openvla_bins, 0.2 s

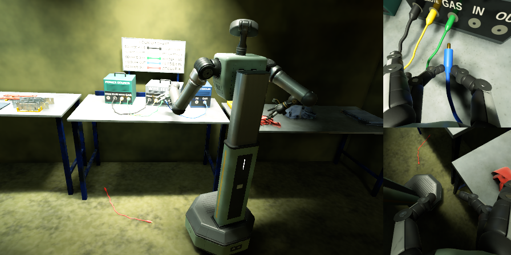R 618 -84 1991, -67 54 50, 34 -37 86, 43, tips 0 -31 144, 23 101 131, 0 30 146, -23 100 131. L -224 -234 2215, -39 45 81, 92 12 37, 9, tips 0 16 144, 23 -87 141, 0 -11 146, -23 -79 144. Base. Camera 1669, 7 -91 -41

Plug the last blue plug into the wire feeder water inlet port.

128 128 128 128 128 128 87 128 128 128 128 128 128 128 128 128 128 128 128 131 126 142 122 151 144 0 128 128 128 128 128 128 128 127 128 128 129 128 128 128 128
